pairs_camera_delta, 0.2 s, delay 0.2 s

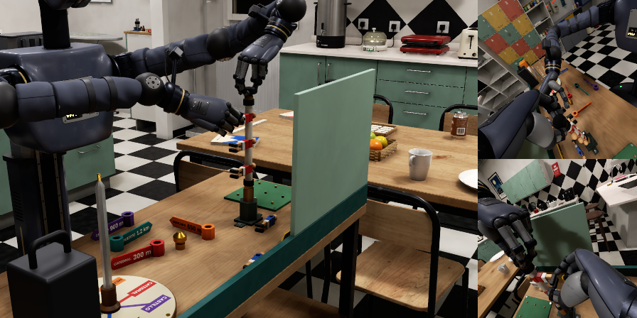R -15 -93 1340, 49 29 82, 82 17 -54, 16, tips 15 25 124, 15 68 125, 6 44 74, -10 40 66, -21 39 60. L 25 -171 1366, -10 92 39, 68 -22 70, 23, tips 15 -27 124, 24 -65 125, 6 -65 125, -10 -43 56, -22 -41 51. Base. Camera 600, 0 -95 -30

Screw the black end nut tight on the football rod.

R: position x=+0 y=+0 z=+1 grip=+1 thumb thumb_x=+0 thumb_y=-1 thumb_z=+0 index index_x=+0 index_y=+0 index_z=+0 middle middle_x=+0 middle_y=+0 middle_z=-1 ring ring_x=+0 ring_y=+0 ring_z=+0 little little_x=+0 little_y=+0 little_z=+0 | L: position x=+0 y=+0 z=+1 rotation rx=-0.1 ry=-5.1 rz=-1.6 grip=-1 thumb thumb_x=+0 thumb_y=+1 thumb_z=+0 index index_x=+0 index_y=+0 index_z=+0 middle middle_x=+0 middle_y=-1 middle_z=+0 ring ring_x=+0 ring_y=+0 ring_z=+0 little little_x=+0 little_y=+0 little_z=+0 | base forward=+0 left=+0 turn_left=+0.0
